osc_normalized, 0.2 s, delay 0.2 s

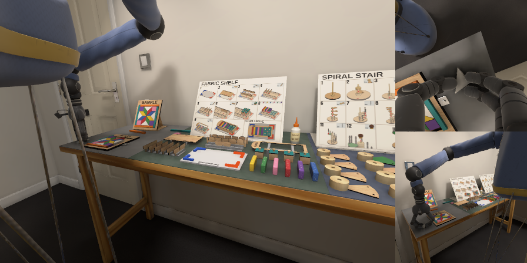R 605 183 10, 1 0 -100, 78 63 1, 13, tips 0 -19 158, 15 17 160, -15 17 160. Camera -227 -426 254, 96 4 -26, 2 -100 -5

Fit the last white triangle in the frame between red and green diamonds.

[0.008, -0.111, 0.082, 0.002, 0.001, 0.331, 1.00, 0.000, 0.000, 0.000, 0.000, 0.000, 0.000, 0.000, 0.000, 0.000]
